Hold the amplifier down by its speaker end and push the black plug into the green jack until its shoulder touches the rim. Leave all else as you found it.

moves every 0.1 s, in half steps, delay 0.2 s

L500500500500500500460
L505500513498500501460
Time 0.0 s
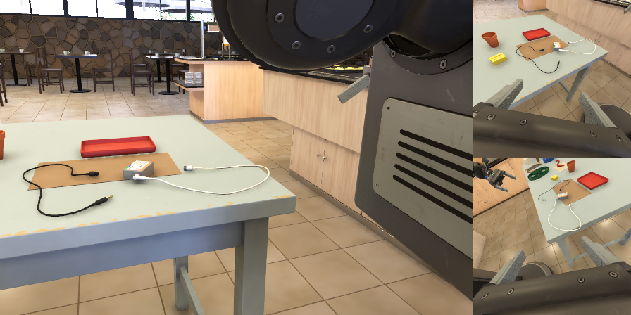C517 R559525418420555478482512598110e670505413 L427533334522553582593515466110e442445249

L514502536497498499460
L522506559495498498500
L528508576493498499462
L533508589491496500500
L538510598491496500500
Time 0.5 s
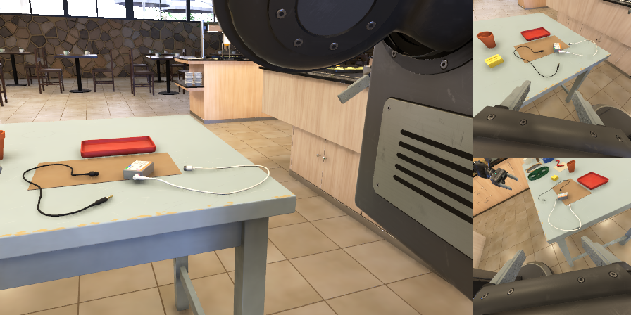C517 R559525418420555478482512598110e670505413 L430534343522555581593513466075e440445252

L537510600491496500500
L539510604488496499500
L539512604488494499500
L537514605488494499500
L536514599488494499500
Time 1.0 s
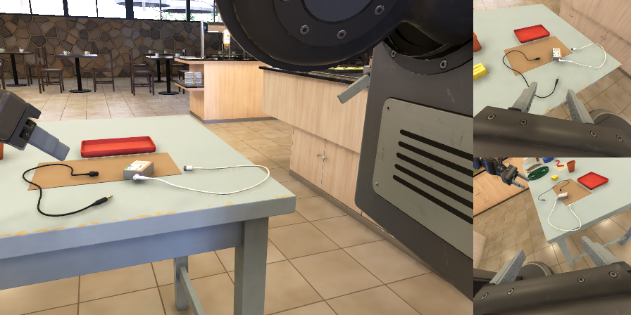C517 R559525418420556478482512598110e670505413 L438536366520561577594510468058e430451266

L533514593488494499500e454628567
L531514585488494499500e459680569
L524512576489494501500
L521514566489494501500
L523516565487494500500
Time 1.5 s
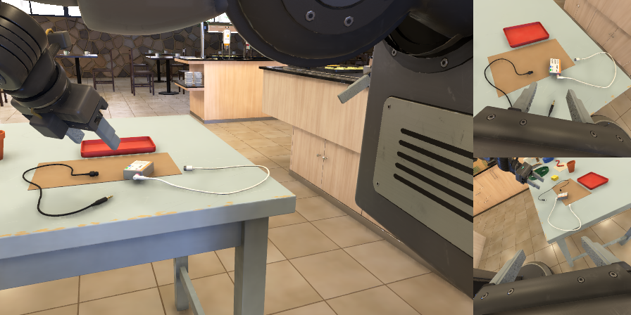C517 R559525418420556478482512598110e670505413 L447541393517569570596505472058e418480284

L528518571485494501500e521588631
L529522573483492502500e523538630
L524526564481492503500e521504613
L518526552481492503500e520488594
L512528536480490501500e518486574
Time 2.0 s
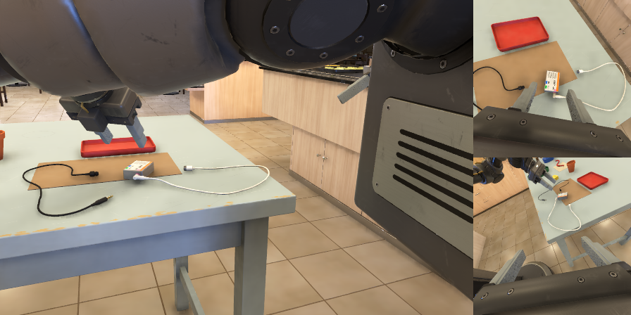C517 R559525418420556478482512598110e670505413 L453545410513576563597502477058e420511314

L508526523485490501500e517490554
L503516510491494500500e509496527
Le502496508
L499500498
hold
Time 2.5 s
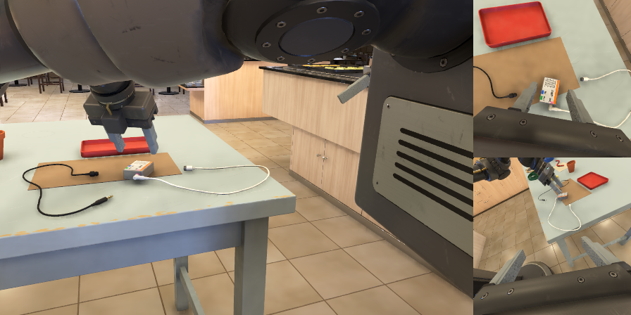C517 R559525418420555478482512598110e670505413 L456552419509585552599500484058e424508331

hold
L501514506
L502532512e501500502
L502542517e501500502
L499540516e501498502
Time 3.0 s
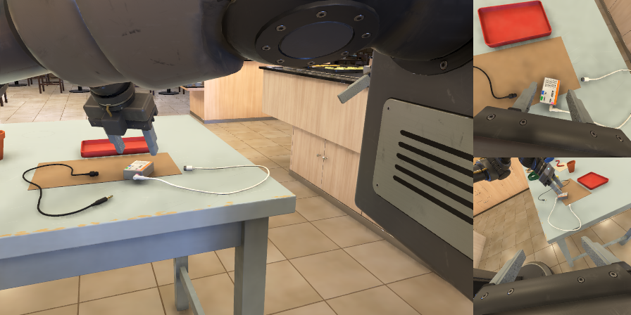C517 R559525418420555478482512598110e670505413 L456553419509585552599500484058e424509331

L502532512e502500504
L502522508
L502512504
hold
hold
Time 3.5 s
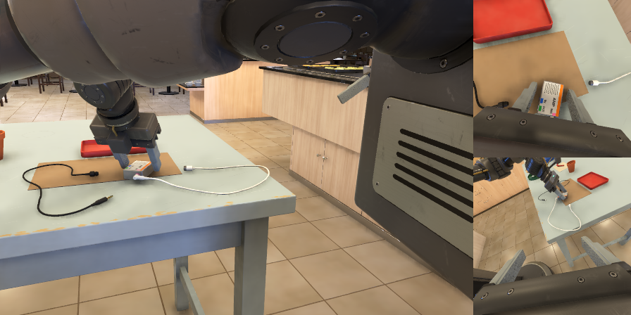C517 R559525418420555478482512598110e670505413 L456562423509585552599500484058e425509332

L500500500500500500460
L500500500500500500460
L500500500500500500460
hold
L500500500500500500460
L500500500500500500490
L500500500500500500490
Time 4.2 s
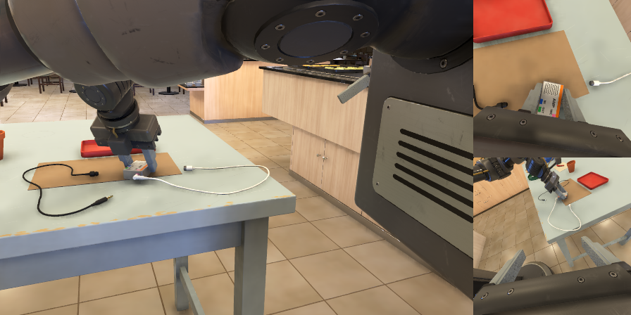C517 R559525418420555478482512598110e670505413 L456562423509585552599500484039e425509332

L500500500500500500490
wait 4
L504494495498510501500
L511490492496522502500
L517488489495532503500
L522492486495536503500
L527494482496536502500
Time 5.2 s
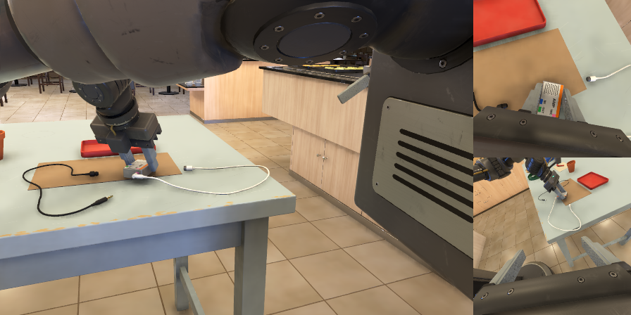C517 R559525418420555478482512598110e670505413 L457561422513586550597500474039e425508332

L529494478496536502500
L530496475496536500500e497484504
L533498476497538499500e496480502
L533500476499538498500e497486499
L533500476499536498500
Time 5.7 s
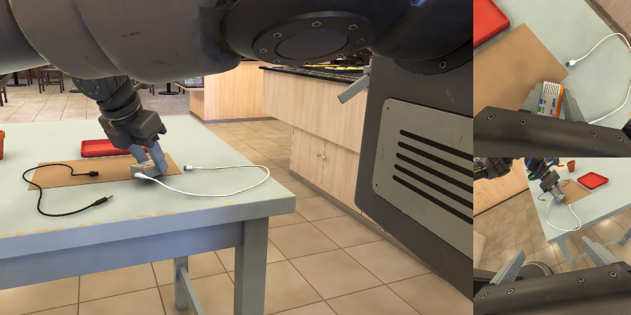C517 R559525418420555478482512598110e670505413 L465560417527588540583500444039e424506333

L531502477501536497500
L529504478503536496500e499494503
L526506480503536496500e498490501
L523506483503536496500e501492506
L517508489503532496500e504498507
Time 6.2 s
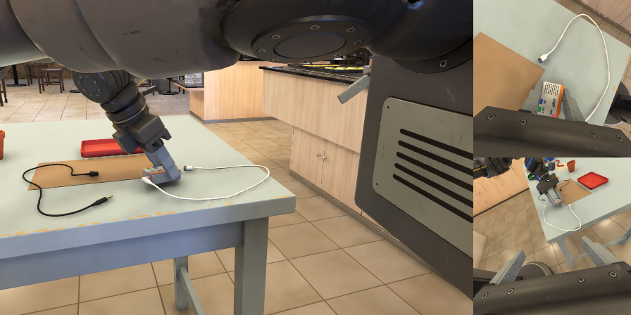C517 R559525418420555478482512598110e670505413 L472561411539587531563500422039e424504333

L511510492503526496500
L506508495501514497500
hold
hold
hold
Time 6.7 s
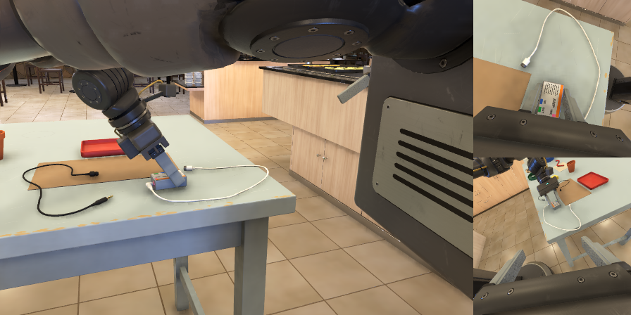C517 R559525418420555478482512598110e670505413 L476563409548585522542500409039e425503335

L500500500500500500519
hold
hold
hold
hold
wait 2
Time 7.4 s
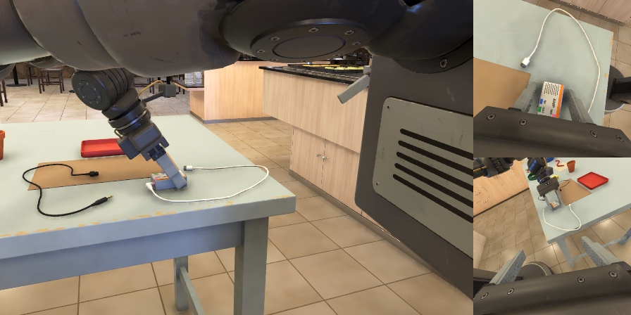C517 R559525418420555478482512598110e670505413 L476563409548585522542500409058e425503335

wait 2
L499496498
L496490497
L494480497496494500500
L490472494491486500500e495474498
L486468491486476498500e493468495
L484470486478464498500e493466495
L480474483470450498500e494454497
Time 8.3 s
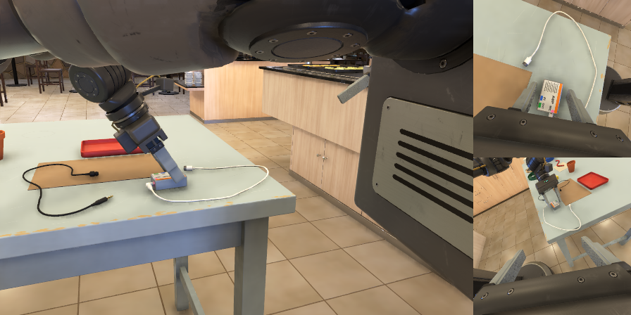C517 R559525418420555478482512598110e670505413 L475559408547585522546497411058e424501334

L476478481466442500500e494446497
L476482481464438501500e495450498
L475484479464436501500e497458499
L475486477466434500500e496460493
R497500499500500500460 L475488477469434501480e498454492
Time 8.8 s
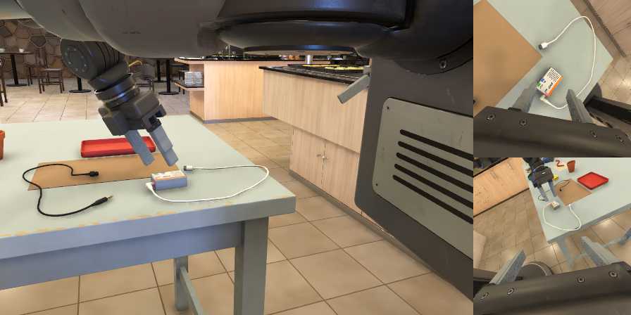C517 R559525418420555478482512598110e670505413 L469553403539590518579477443058e423489333

R478510498500500500460 L475494477470432502500e499462494
R456512498501498502460 L475494479472432503500e503462496
R435522496501496502464 L475498479473432505500e504464498
R421524496501496502500 L475498479473432505500e504464500
R413528493501496502500 L475498479475430504500e504470500
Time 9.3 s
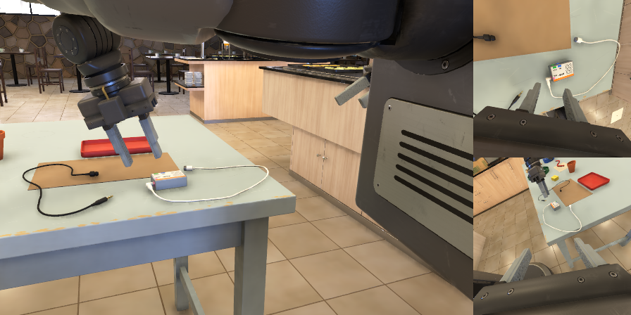C517 R555526417420555478481512598077e667506414 L463550398529595513595470506038e422479331

R410528493504496503500 L476498481478428505500e504474498
R409530494504496503500 L478500480480428508500e504474500
R409530494502496504500 L479502482480430508500e507474505
R409532494502494504500 L480504483482430509500e505482504
R409532494502494504500 L482504482484428508500e505484504
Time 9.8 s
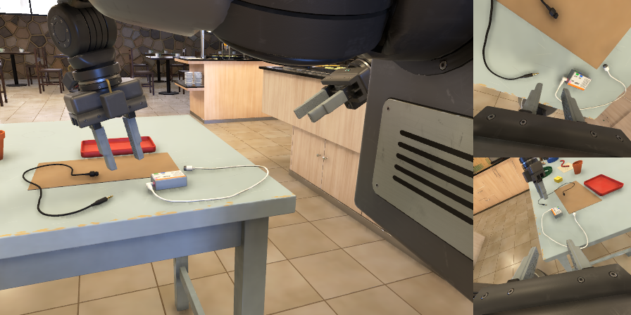C517 R535533416420554475477510597056e646510417 L457550393520598508576479561038e423471331

R409530494502494504500 L482506482487426509500e505486504
R409532494504494503500 L483506484488428511500e508488511
R410532493505494504500 L486508487489428513500e507494514
R411532494503494505500 L487508489490428512500e510484515
R418532493503494505500 L488508490493428513500e511484517
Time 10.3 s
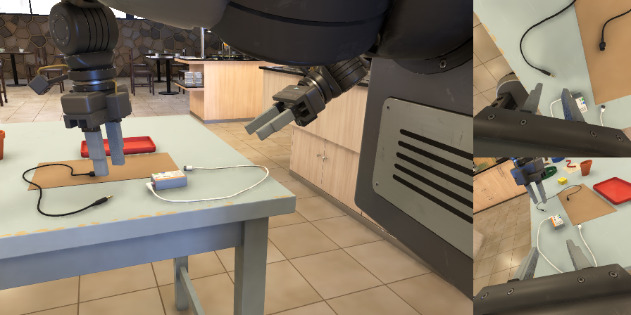C517 R511541414420552471471508595056e624512415 L452551388508600503524495597038e425467332

R422530493505492504500 L489508492493430513500e510492519
R431528493505492504500 L495508494495438512500e507502519
R440526493504492507500 L496508497497448511500e510498519
R454524495504492507500 L497504499500464509500e506498512
R468522494504490507500 L499500498500478504500
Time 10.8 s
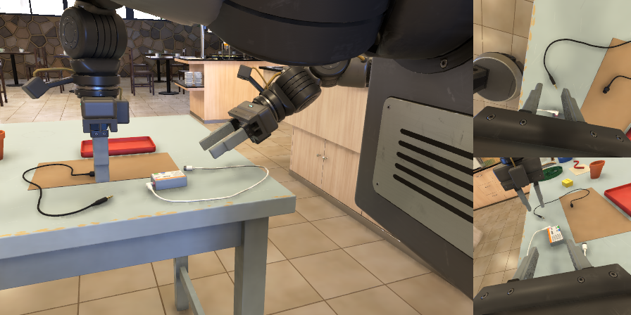C517 R488550412420550466463504593056e601511409 L449554386497600496457502590038e427465336

R482512496 L501500497499490503500
hold
hold
L503498501500500500500
hold
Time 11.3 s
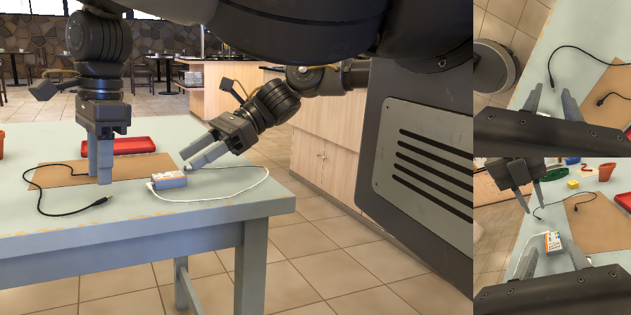C517 R480554410420547463458500591056e590510404 L448555385493600495441500581038e428465338

hold
R488512495 L497518499
R479526491 L497536499
R476530488 L496544497
R477526491 L497538499
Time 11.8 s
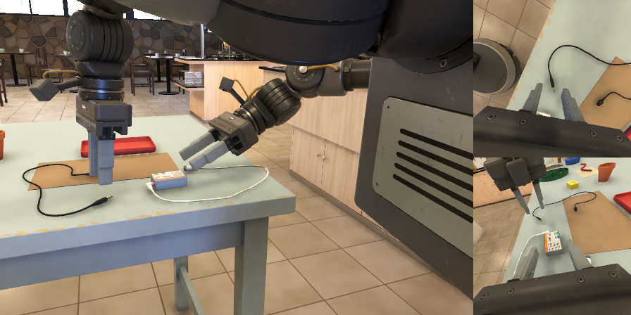C517 R480555410420547463458500591056e589510403 L449555385493600495441500581038e428466339

R483520493 L499528498
R490514494 L502520499
R495508496
hold
hold
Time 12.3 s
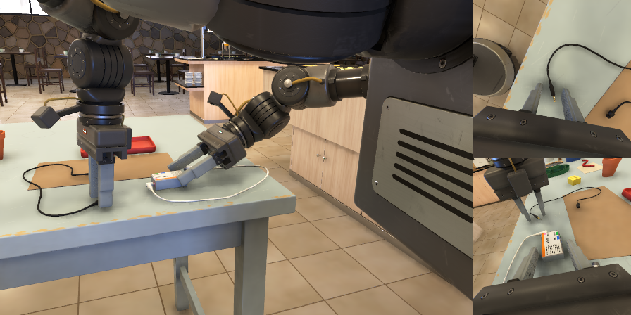C517 R475561408420547463458500591056e582511397 L448564385493600495441500581038e427471340

R501498502500500500460 L500500500500500500462
R501498502500500500460
R500500500500500500460
hold
R500500500500500500460
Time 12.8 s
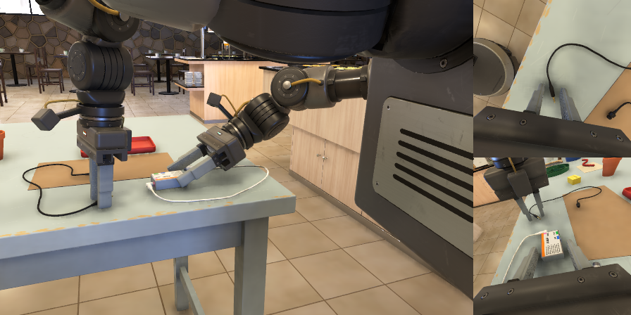C517 R474561408420547463458500591049e581511397 L448565385493600495441500581023e427471340

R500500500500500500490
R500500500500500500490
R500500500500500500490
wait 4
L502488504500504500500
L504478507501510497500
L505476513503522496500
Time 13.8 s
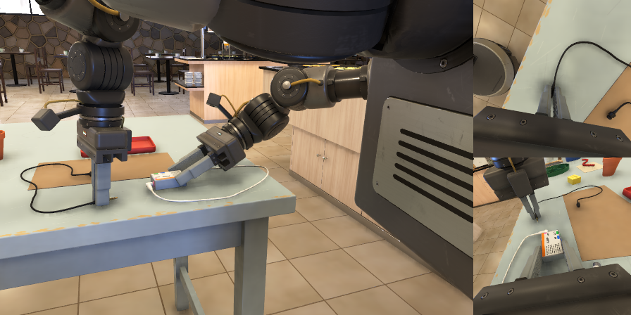C517 R474561408420547463458500591039e581511397 L448565385493600495441500581006e427471340

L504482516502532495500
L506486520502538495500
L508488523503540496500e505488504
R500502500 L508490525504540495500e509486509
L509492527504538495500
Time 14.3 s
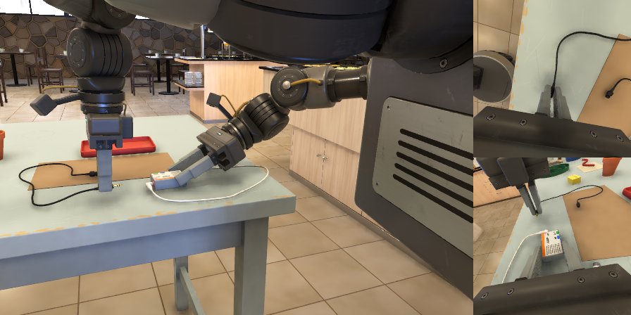C517 R474561408420547463458500591039e581511397 L449560389496600498463501593008e428469340

L509492529504538495500
L510494533504540495500
L510496533505540497500
L511496535505538497500
L511498535505538497500
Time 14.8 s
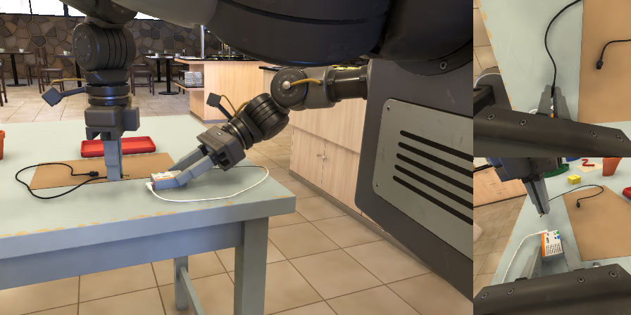C517 R474561408420547463458500591039e581511397 L452558396500600502498498600006e430466342

L511500535505540497500
R500504500 L511500535506540499500
L510500533506538499500
L512502532506538499500
L512504532506538499500e505514513
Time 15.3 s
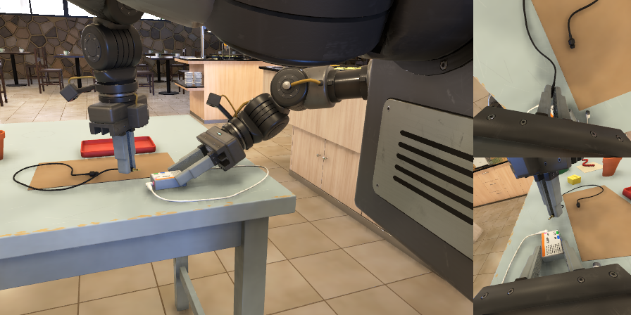C517 R474561408420547463458500591039e581511397 L454558405503600506533493594006e432466347

L512504532506540499500e506516515
L510506528508540498500e506506512
L511506526509538500500
L512506523509538500500
L511508521507538501500
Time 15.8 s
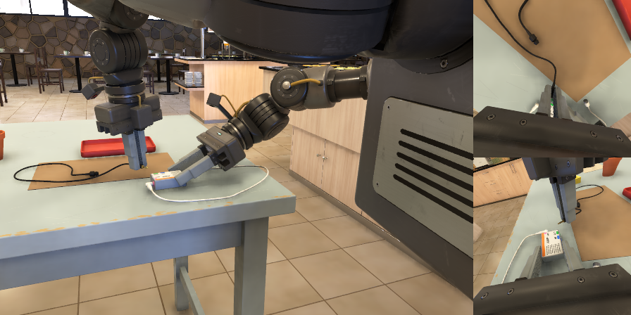C517 R474561408420547463458500591039e581511397 L457559413507599510563487576006e434468351

R500506500 L509508518507538501500
L510508515509538500500
L512510510509536500500
L510516502507524501500
L512518496503512501500
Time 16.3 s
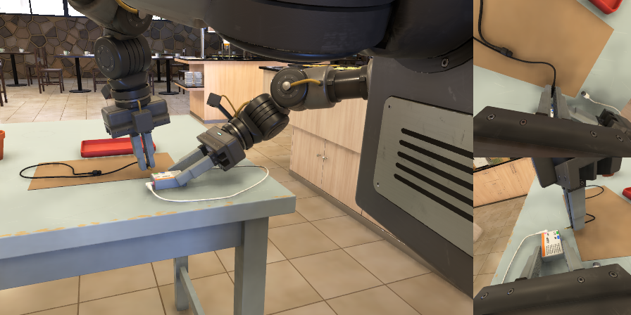C517 R474561408420547463458500591039e581511396 L460561418511598515585483549006e436469353

hold
L502504499500502500500
L500500500
hold
hold
